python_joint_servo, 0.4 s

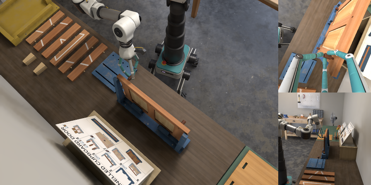R joints 73 40 -69 122 68 -93 99, 577 -74 1101, 31 15 -94, 89 -40 23, 14, tips 0 -10 199, 15 7 201, -11 7 201. Torso joints 459. Base. Camera 1041 252 2255, -31 -20 -93, -37 93 -8
arm.servo_j([1.275, 0.699, -1.197, 2.133, 1.187, -1.626, 1.719])
arm.gripper.move(0.014)
arm.move_thumb(0.000, -0.010, 0.199)
arm.move_index(0.015, 0.007, 0.201)
arm.move_middle(-0.011, 0.007, 0.201)
torso.move(0.459)
base.move(0.000, 0.000, 0.000)

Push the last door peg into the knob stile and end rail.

arm.servo_j([1.280, 0.695, -1.193, 2.093, 1.189, -1.617, 1.685])
arm.gripper.move(0.000)
arm.move_thumb(0.000, -0.010, 0.200)
arm.move_index(0.011, 0.006, 0.200)
arm.move_middle(-0.005, 0.006, 0.199)
